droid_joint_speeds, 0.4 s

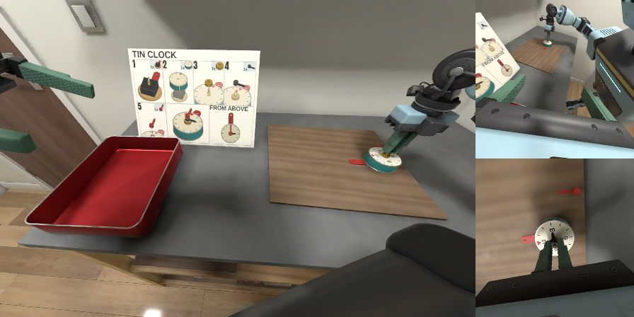R joints 11 91 33 101 -86 101 33, 408 -550 933, 0 0 -100, -36 -93 0, 12. L joints 101 40 -27 103 -54 87 -32, 452 135 1142, -17 -90 -41, -98 19 -2, 110. Torso joints 335. Base. Camera 215 -24 1237, 67 -21 -71, -30 -95 0

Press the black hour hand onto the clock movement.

[-0.01, -0.01, -0.01, 0.01, -0.02, -0.02, 0.00, 1.00, 0.00, 0.00, 0.00, 0.00, 0.00, 0.00, 0.00, 0.00, 0.000, 0.000, 0.000, 0.000]
